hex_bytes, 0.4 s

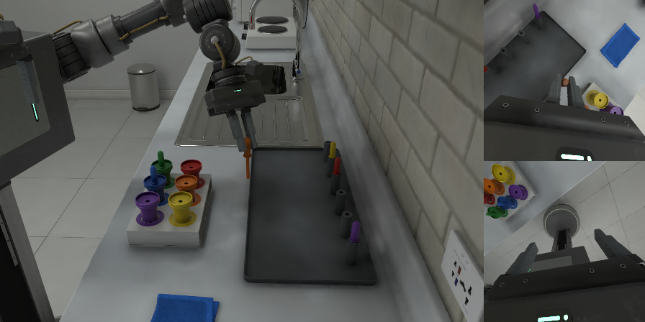R -387 265 650, 0 100 0, -40 0 -92, 110. L 4 405 787, 24 85 -47, -89 1 -45, 13. Base. Camera 606, -1 49 87, 100 2 0

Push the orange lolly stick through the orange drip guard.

80080080080080080000055DBC56137FF80E7F6E88800800800
